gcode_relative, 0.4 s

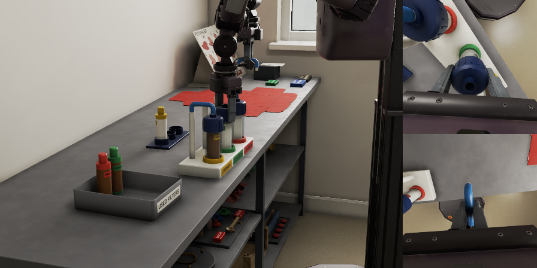R 339 -244 252, 1 0 -100, -31 -95 0, 11. L 410 74 144, 0 0 -100, -53 85 0, 56. Base. Camera 375 1831 582, 6 -96 -27, -100 -6 -1

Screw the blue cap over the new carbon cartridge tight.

T1 G91 G1 X-0.1 Y-0.3 Z-0.1 A0.0 B0.0 C0.0 S0.0
T2 G91 G1 X0.1 Y-0.2 Z-0.3 A0.0 B0.0 C-1.7 S71.3
